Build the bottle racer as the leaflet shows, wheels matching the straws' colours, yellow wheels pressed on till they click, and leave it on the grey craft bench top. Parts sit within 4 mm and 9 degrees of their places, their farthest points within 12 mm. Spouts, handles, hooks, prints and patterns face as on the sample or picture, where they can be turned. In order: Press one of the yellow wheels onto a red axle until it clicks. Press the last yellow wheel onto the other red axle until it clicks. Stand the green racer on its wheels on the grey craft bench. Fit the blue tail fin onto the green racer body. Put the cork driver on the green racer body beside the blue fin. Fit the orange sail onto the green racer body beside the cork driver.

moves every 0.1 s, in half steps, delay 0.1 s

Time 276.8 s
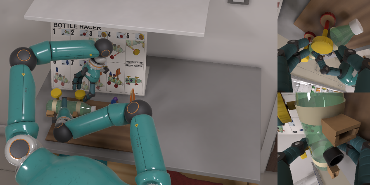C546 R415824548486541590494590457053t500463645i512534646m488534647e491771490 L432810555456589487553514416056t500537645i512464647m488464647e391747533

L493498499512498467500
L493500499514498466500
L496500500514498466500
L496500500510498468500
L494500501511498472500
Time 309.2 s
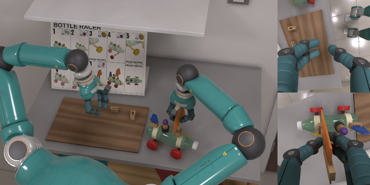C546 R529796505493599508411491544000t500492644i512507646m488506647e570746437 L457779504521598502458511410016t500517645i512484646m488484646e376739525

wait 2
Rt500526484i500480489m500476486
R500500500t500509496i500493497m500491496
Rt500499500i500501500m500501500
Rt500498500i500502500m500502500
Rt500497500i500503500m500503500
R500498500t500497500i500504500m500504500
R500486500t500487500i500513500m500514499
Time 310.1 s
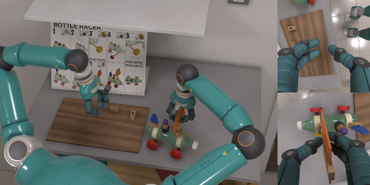C546 R529796505493599508411491544004t500489645i512510646m488510647e570746437 L457779504521598502458511410016t500517645i512484646m488484646e376739525

R500470500t500480500i500520500m500521499
R500452500t500480501i500520501m500520500
R500440500t500487500
R501436502i500507500e485474501
R498436501
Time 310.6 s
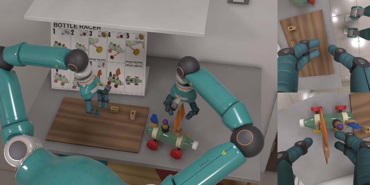C546 R529784505493599508411490544047t500467646i512531647m488531647e568741437 L457779504521598502458511410016t500517645i512484646m488484646e376739525

R495444491
R490456480
R481462458
R472466440
R475476446
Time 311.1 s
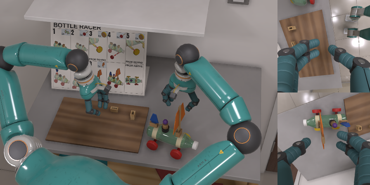C546 R526772500493599508411491544050t500466645i512533646m488532647e566738435 L457779504521598502458511410016t500517645i512484646m488484646e376739525

R484486463
R494496483
hold
R498500501
hold
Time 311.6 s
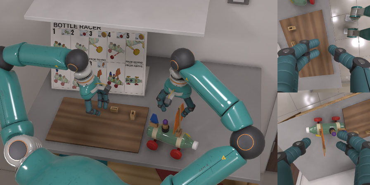C546 R522768492493599508411491544050t500466645i512533646m488532647e567736431 L457779504521598502458511410016t500517645i512484646m488484646e376739525

R500500500
hold
hold
hold
hold
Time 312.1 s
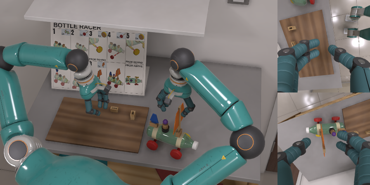C546 R522768492493599508411491544050t500466645i512533646m488532647e567736431 L457779504521598502458511410016t500517645i512484646m488484646e376739525

hold
hold
hold
hold
hold
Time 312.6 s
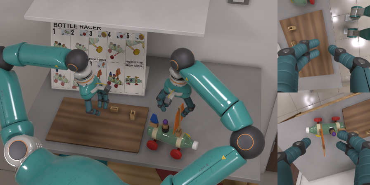C546 R522768492493599508411491544050t500466645i512533646m488532647e567736431 L457779504521598502458511410016t500517645i512484646m488484646e376739525

done
